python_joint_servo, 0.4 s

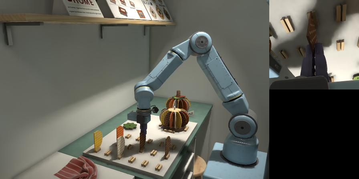R joints 0 28 31 114 -34 52 -60, 468 182 108, -1 0 -100, 100 -1 -1, 2. Torso joints 453. Base. Camera 47 1084 581, 45 -86 -26, -89 -46 0
arm.servo_j([-0.002, 0.485, 0.546, 1.984, -0.591, 0.902, -1.048])
arm.gripper.move(0.002)
torso.move(0.453)
base.move(0.000, 0.000, 0.000)

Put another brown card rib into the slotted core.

arm.servo_j([0.015, 0.463, 0.560, 1.974, -0.585, 0.937, -1.086])
arm.gripper.move(0.000)
